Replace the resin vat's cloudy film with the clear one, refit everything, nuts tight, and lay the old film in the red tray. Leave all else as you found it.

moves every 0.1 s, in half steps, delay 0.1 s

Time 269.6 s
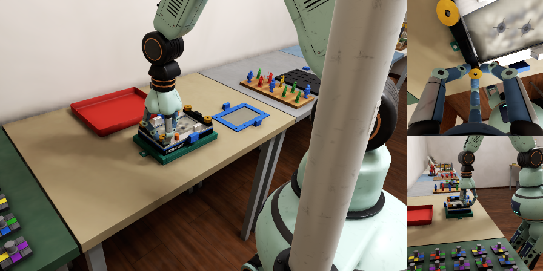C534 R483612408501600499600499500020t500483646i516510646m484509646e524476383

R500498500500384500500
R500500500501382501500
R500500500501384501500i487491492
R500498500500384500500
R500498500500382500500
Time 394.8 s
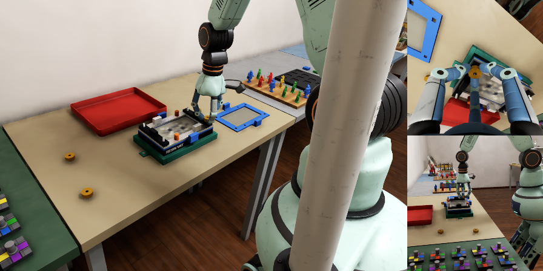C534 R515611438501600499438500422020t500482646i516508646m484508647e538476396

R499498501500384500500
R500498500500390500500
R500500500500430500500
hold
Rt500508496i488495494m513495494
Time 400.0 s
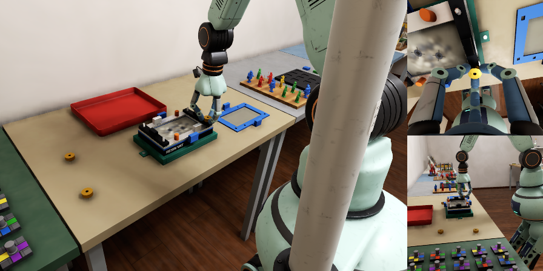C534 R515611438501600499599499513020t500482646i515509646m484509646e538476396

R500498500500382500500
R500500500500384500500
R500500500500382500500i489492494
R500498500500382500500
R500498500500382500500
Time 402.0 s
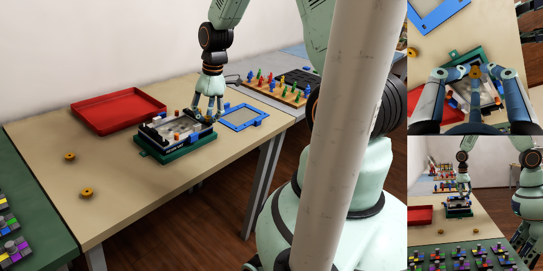C534 R515611438501600500487500401020t500482646i515509646m485510646e538476396

R500498500500430500500
R500498500500476500500
Rt500508496i491492494m509494495
Rt500506498i493493496m507495497
hold
Rt500507497m507495496
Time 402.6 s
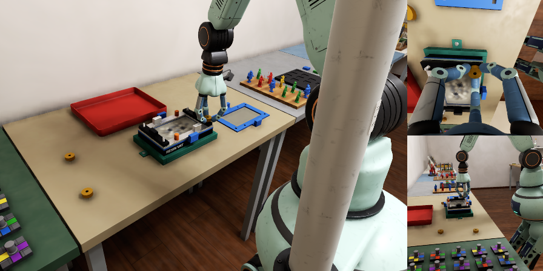C534 R515611438501600499529499404021t500482646i516508646m484509646e538476396

R499500501500502500500t500504498i496497498m504498498
Rt500500499i499500500m501500500
R500498500500528500500t500498500i502501500m498501500
R500498500500576500500t500496500i503501500m497501500
R500500500500606500500
R500500500500616500500
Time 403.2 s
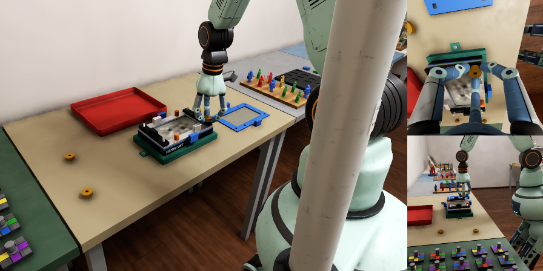C534 R514611438501600499502499400025t500479646i518510646m483511646e538476396

R500500500500618500500i501501500m499501500
R500500500500618500500i501501500m499501500
R500500500500620500500t500499500i501501500
R500500500500620500500m499500500
R500500500500618500500
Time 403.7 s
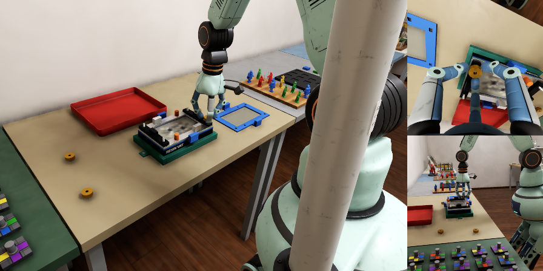C534 R514611439501600499411500455030t500477646i520511646m481512646e538476396

R500500500500616500500
R500500500500616500500
R500500500500618500500
R500500500500618500500
R500500500500620500500
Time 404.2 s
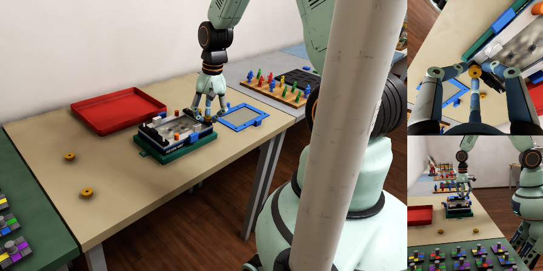C534 R514611439501600499420501560031t500477646i520511646m480512646e538476396

R500500500500618500500
R500500500501618501500
R500500500501616501500
R501500499500618500500
R500500500500618500500
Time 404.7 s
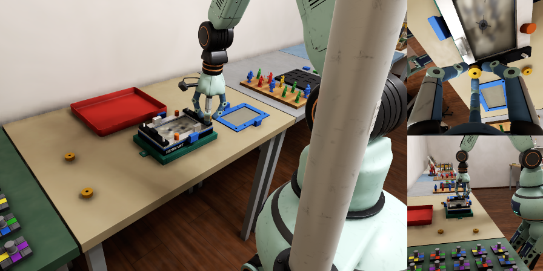C534 R514611438501600500520500598031t500477646i520511646m480512646e538476396

R500500500500618500500
R500500500500616500500
R500500500500618500500
R500500500500618500500
R500500500500620500500
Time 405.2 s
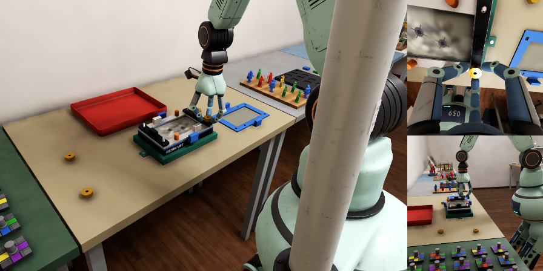C534 R514611438501600499597499525031t500477646i520511646m480512646e538476396

R500500500500618500500
R500500500500616500500
R500500500501590499500
R500500500501544499500
hold
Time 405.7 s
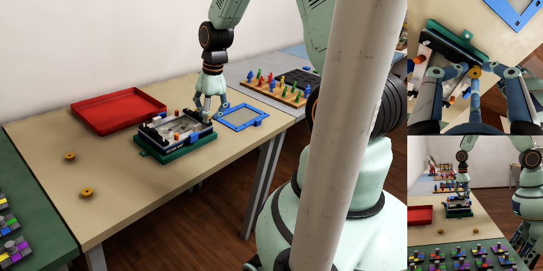C534 R515611438501600499568499426031t500477646i520511646m480512646e538476396

hold
R500500500500498500500t500504500i496498500m504498500
R500502500500496500500
Ri496498500m504498500
R500500500500496500500t500504501i496498500m504497500
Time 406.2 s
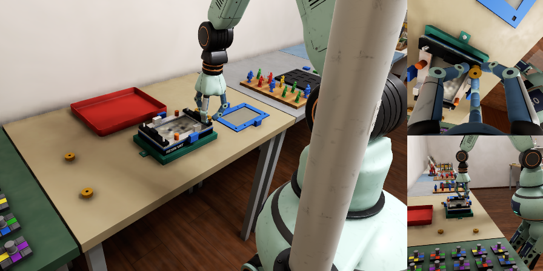C534 R514611438501600500567499426025t500480646i518510647m482510647e538476396

Rt500499501i499500500m500499500
R500500500500490500500t500503498i494497497m505497497
R500502500500448500500t500507496i489494494m511494494
R500500500500406500500t500511495i487492493m514493493
R500500500500386500500t500509496
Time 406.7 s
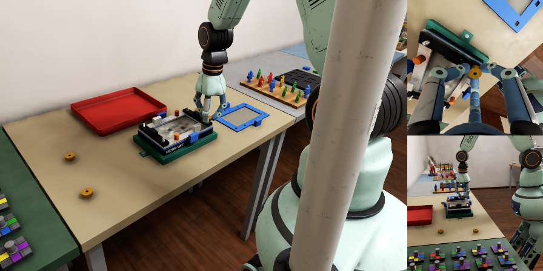C534 R515611438501600500585499448020t500481646i515509646m484508646e538476396

R500500500500382500500
R500498500500384500500i488491493
R499498501500384500500m514495493
R499498501500384500500
R500498500500384500500
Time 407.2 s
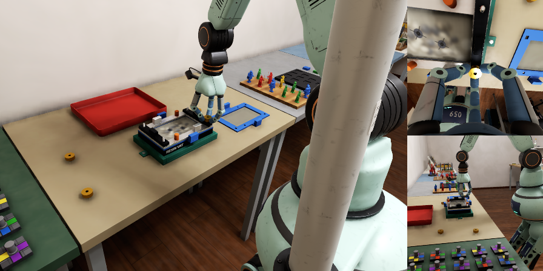C534 R515611438501600500590499544020t500482646i515509646m484508646e538476396

R500498500500382500500
R499498501499382499500
R499498501499382499500
R500498500500380500500i489491493m514496493
R500498500500382500500
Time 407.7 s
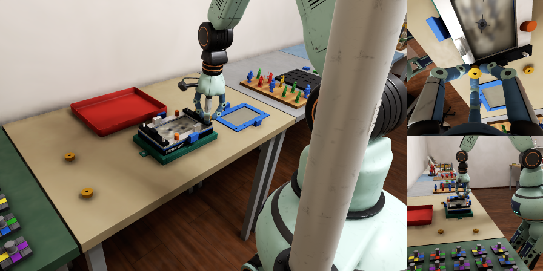C534 R515611438501600499500501600020t500482646i515509646m484508646e538476396

R500498500500382500500
R500498500500384500500
R500498500500382500500
R500498500499382499500
R500498500499382499500
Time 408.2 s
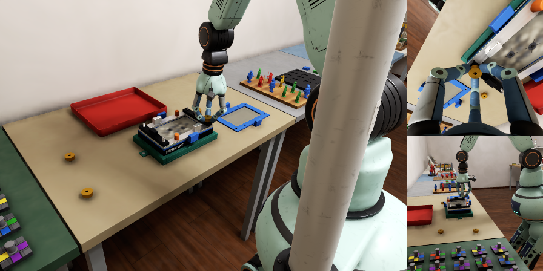C534 R515611439500600500410501544020t500482646i516509646m485508646e538476396

R499498499500384500500
R500498500500382500500
R500498500500382500500
R500498500500382500500
R500498500500384500500
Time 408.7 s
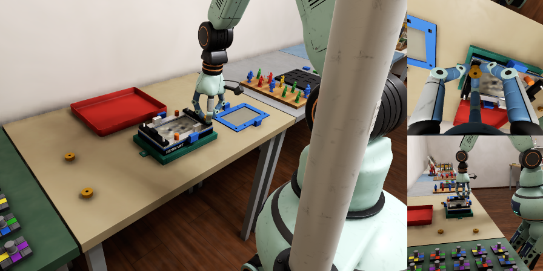C534 R514611439501600499422500438020t500482646i516509646m485509646e538476396

R500498500500384500500
R500498500500384500500
R500498500500390500500
R500498500500432500500
R501498501500476500500
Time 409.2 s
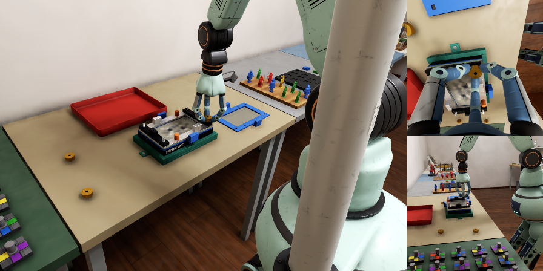C534 R514611438501600499519499402020t500482646i516509646m485509646e538476396

Rt500509496m512496494
hold
Rt500507497i491493495m510497496
R500498500500502500500t500502499i497498499m503499499
R500498500500512500500t500499500i501500500m499500500
R500498500500552500500t500497500i503501500m497501500
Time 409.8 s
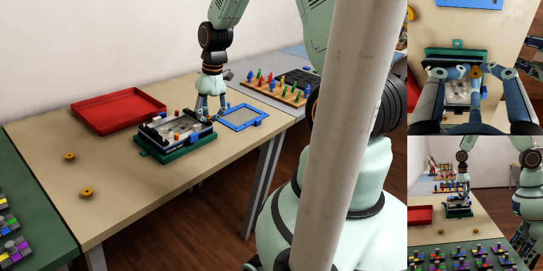C534 R514611439501600499527499404021t500481646i517509646m484510646e538476396

R500498500500594500500t500497500
R501500499500612500500
R501500499500616500500t500499500
R500500500500616500500i500501500m499501500
R500500500500616500500i501501500m499501500
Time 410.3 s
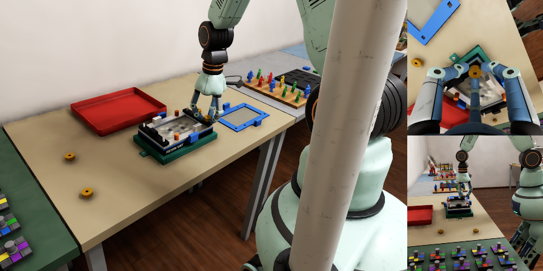C534 R515611438501600499449500414027t500478646i519510646m482510646e538476396

R500500500500618500500t500499500i501501500m498501500
R500500500500616500500i501501500
R500500500500618500500
R500500500500616500500
R500500500500618500500t500499500
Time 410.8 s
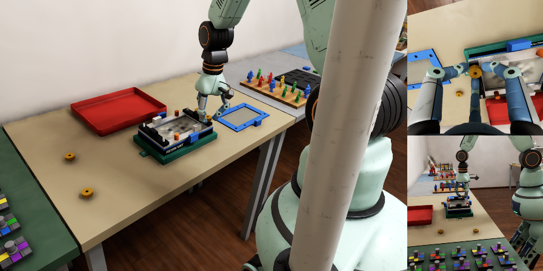C534 R515611438501600499400501507030t500477646i520511646m480512646e538476396

R499500501500616500500t500499500
R499500501500614500500t500499500
R500500500500616500500t500500501
R501500499500616500500
R500500500500618500500
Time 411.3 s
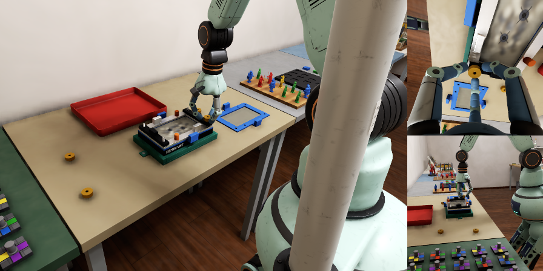C534 R514611439501600499462501592031t500476646i520511646m480512646e538476396

R500500500500618500500
R500500500500608500500
R500500500500568500500
hold
hold
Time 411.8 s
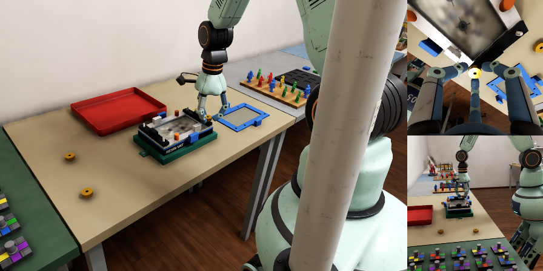C534 R514611439501600499553500584031t500477647i520511646m480512646e538476396

R500500500500500500500
hold
Rt500505500i496498500m504498500
hold
R501502499501498501500t500506500i496498500
R501502499501496501500t500501499i496498500m504498500
R500500500500496500500i500501500m504498500
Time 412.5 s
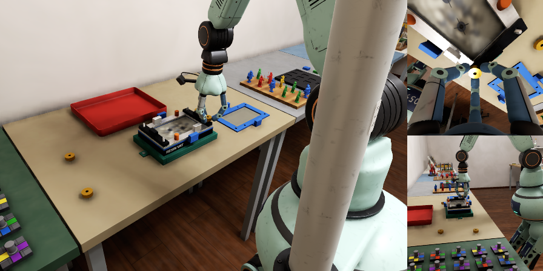C534 R514611438500600499554500584023t500481647i517510646m483510646e538476396

R500500500500496500500t500504499i497499499m502499499
R500502500500488500500t500509497i492495496m506496496
R500500500500450500500t500510497i490494495m509495495
R500500500500408500500
R500500500500390500500t500509496i491493495m510495495
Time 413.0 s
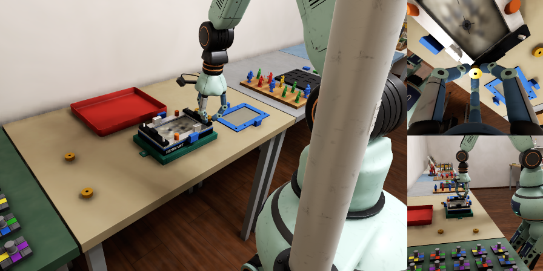C534 R514611438500600499537500593020t500482647i516510646m484509646e538476396

R500500500500386500500i490491494m511495494
R499500501500386500500t500510495i488490493m513494493
R499500501500388500500t500511495m514494493
R499500501500384500500
R500500500501386499500
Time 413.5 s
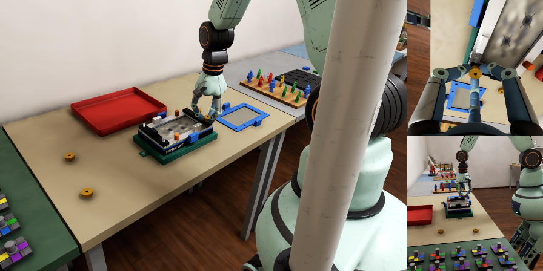C534 R515611438500600499437501577020t500483647i515509646m484508646e538476396

R500500500501386499500
R497500500500384500500
R497498500500384500500
R499498499500386500500
R499500499500384500500
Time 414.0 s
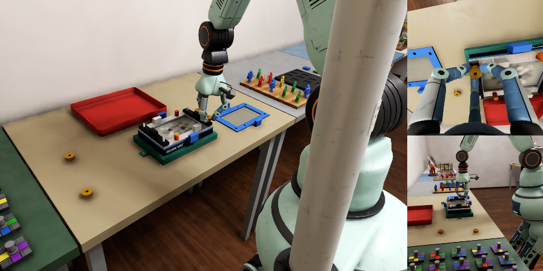C534 R515611438501600499402501480020t500483647i515509646m484508646e538476396

R500500500500394500500
R500494500500436500500
R499490499500478500500
Rt500510496i490493494m511495495
hold
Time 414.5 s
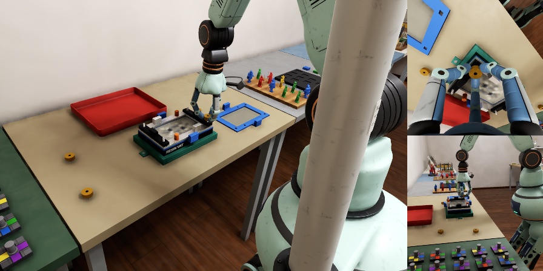C534 R514610438501600500441500419020t500482647i516508646m485509646e539475395

Rt500511495i488492493m512495494
Ri487492493m512494494
hold
hold
R504488510
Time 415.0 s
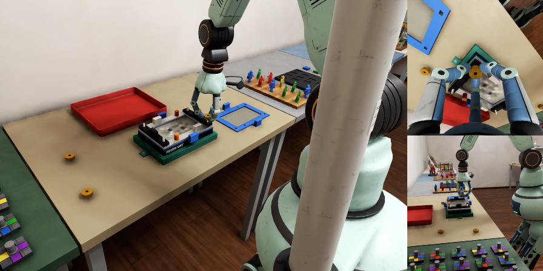C534 R514610439501600500441500419020t500482647i516508646m485509646e539475395

R508476525500504500500
R515480551500510500500
R523490574499516499500
R528496592499520499500
R531500598500522500500
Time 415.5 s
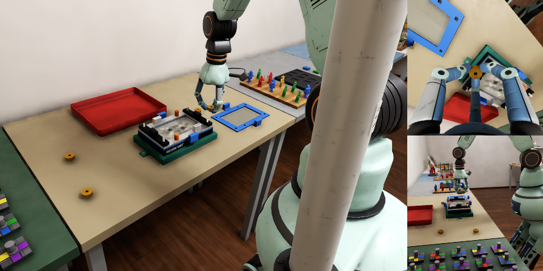C534 R518606449501600499435500424020t500483647i516508646m485510646e541476398

R532500603501522499500
R531500601501520499500
R532500600501520499500t500511495i486493493m511492494
R532500600501522499500
R531500601501522499500
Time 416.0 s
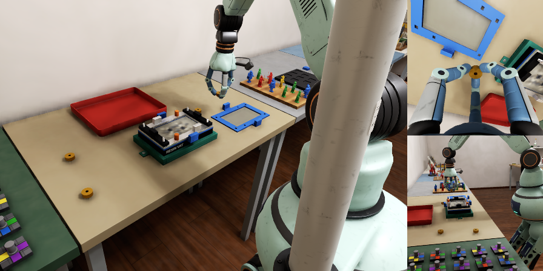C534 R526606477501600498421500439020t500483647i516509646m485509646e544487413

R529502600501522499500
R529514600500522500500t500510496i488492494m511495495
R527528591501520501500t500511495i487491493m512494494
R523554571503520500500
R514574546501520499500
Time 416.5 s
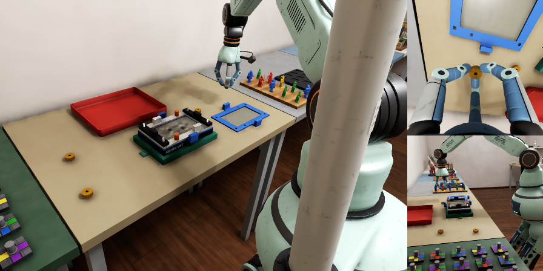C534 R535609504501600497410500456020t500483647i516509646m485509646e548505429

R506570522501514499500
R502558506503508500500
R500542500503504500500
R499528499t500508497i491494496m508496497
R499514499
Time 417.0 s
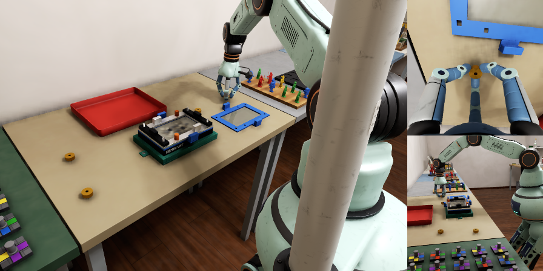C534 R537626510502600498406501467020t500483647i516509646m485509646e548520436

Rm508495496
Rt500509496i489493494m509494495
Rt500510495i487492493m511493494
Rt500508497i490494495m509495496
Rt500502499i497498499m503498499
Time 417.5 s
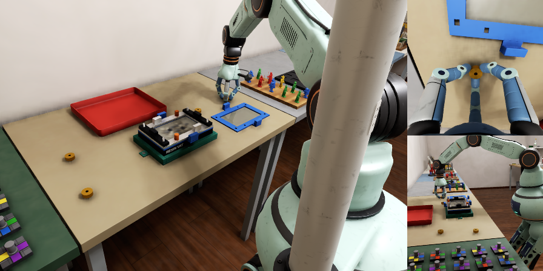C534 R537627510502600498405501467020t500483647i516509646m485509646e548520436

R500500500t500499500i501500500m499501500
R500498500t500497500i503501500m497502500
Rt500495500i504502500m496503500
Rt500491500i507504500m492504500
Rt500493500i505503500m495502500
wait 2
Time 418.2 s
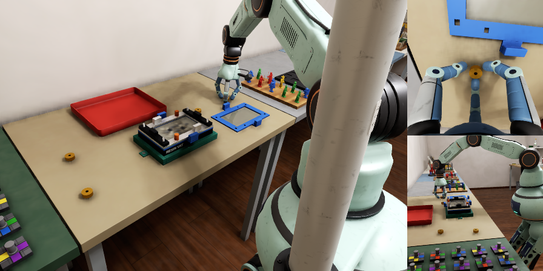C534 R537627510502600498406501467037t500473647i523513646m478513646e548520436

hold
R500486500t500501500i499500500
R500470500t500505499i495497499m504498499
R499458499500498500500t500501500i499500500m499500501
R498450494500496500500t500505498i495497498m505497498
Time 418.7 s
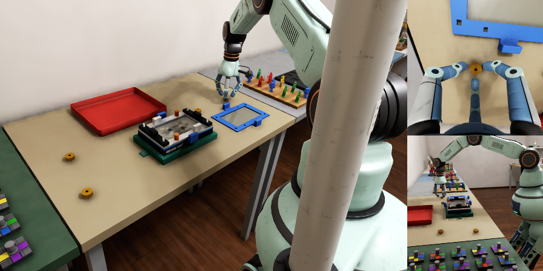C534 R537623510502600498406501467034t500475646i522512646m479512646e548518435

R488436481500494500500t500499500i500501500m500500501
R474430462500490500500t500499501i501501501
R458448441500490500500t500498501m498501501
R448470423499490501500
R445488417499490501500
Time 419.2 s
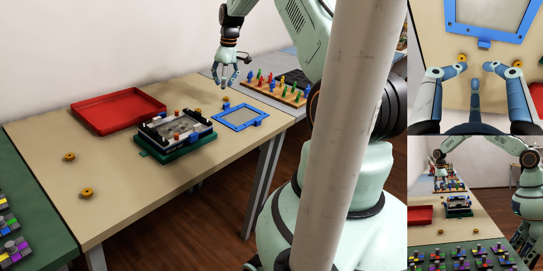C534 R530608499502600499408501460034t500475647i521513647m479512647e546503427

R443496414499488501500
R441500413497488500500
R443500414499490499500
R443500414500490500500
R443500414499490501500
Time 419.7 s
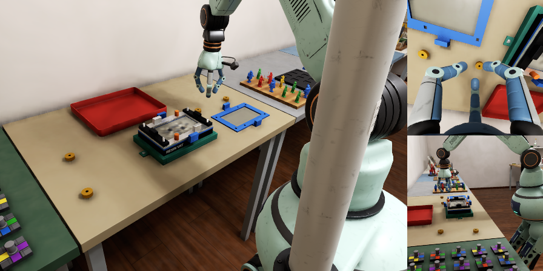C534 R514607476502600499413501451034t500475647i522513647m478512646e539490414

R443500414499490501500
R443498414499490501500
R443498414499490501500
R443500414499490501500
R444500416499490501500
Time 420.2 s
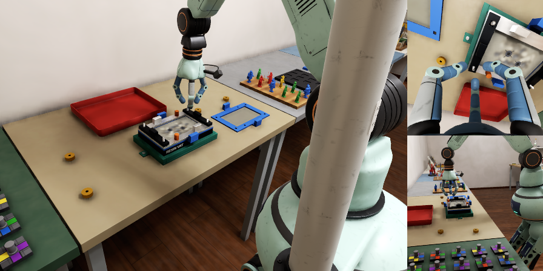C534 R498606452501600499418501442034t500475647i522513647m478512646e532482402

R443500414499488501500
R441500413499488501500
R443500414499490501500
R445498420499490501500
R449498425500490500500
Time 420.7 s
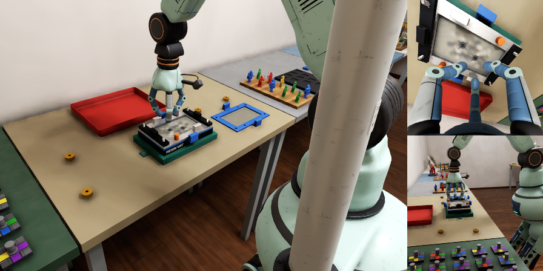C534 R482606428501600499425500434034t500475647i522513647m478512646e526479391

R458500438500494500500
R470500454499496501500
R484500476
R496500493
hold
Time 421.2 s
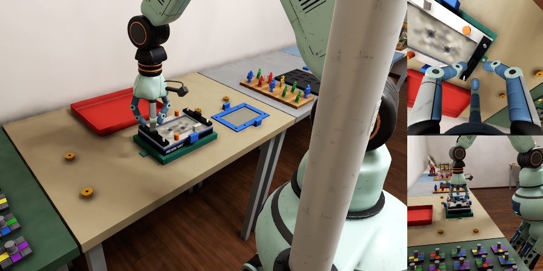C534 R474606416501600500428500431034t500475647i522513647m478512646e523478385

hold
hold
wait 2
R500514503500498500500
R500528503
R500532503
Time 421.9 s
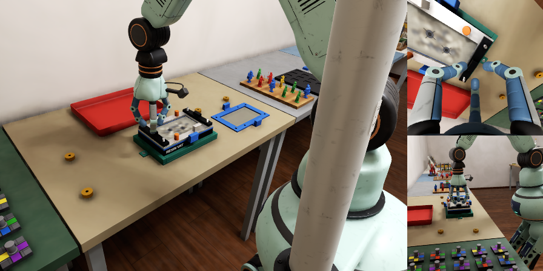C534 R474608416501600499428500430034t500475647i522513647m478512646e522479385

R500526500
R500516500
hold
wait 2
Rt500512500i489494500m510494500
hold
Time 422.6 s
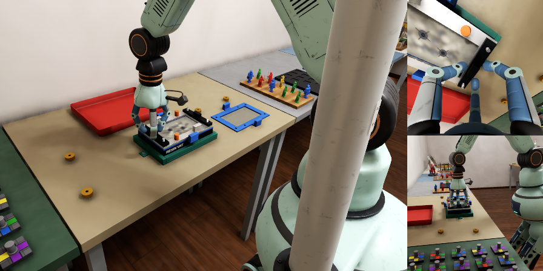C534 R474613416500600499428500430034t500475647i522513647m478512646e519481387

Rt500512500i490494500m510494500
Rt500506496i493495495m507495495
Rt500516489i483487486m517488486
Rt500524483i474481477m526482477
Rt500525484i479481480m521481481
